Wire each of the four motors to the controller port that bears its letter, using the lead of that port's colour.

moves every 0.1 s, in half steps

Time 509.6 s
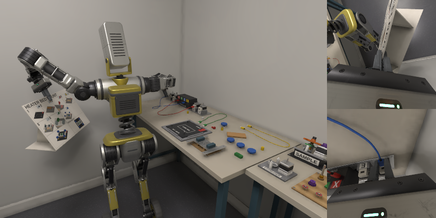C518 R508628729536591521451500587015e513576650 L320588556546586477414549510003e332518512

R511500506
R507500504500500498500
R507498504
R511498505
R515500505
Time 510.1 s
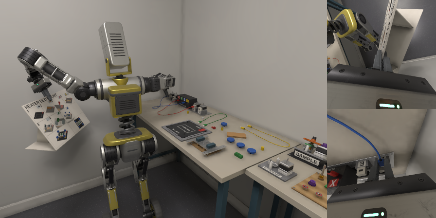C518 R510628730537591521451500587015e512576650 L320588556546586477414549510003e332518512

R513500505502502498500
hold
R512500503
hold
hold
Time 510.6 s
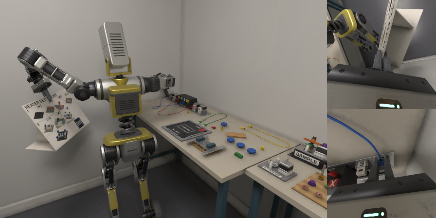C518 R510628730536591521451499587015e512576650 L320588556546586477414549510003e332518512

R515500505
R517500508
R519500508
R519500508
hold
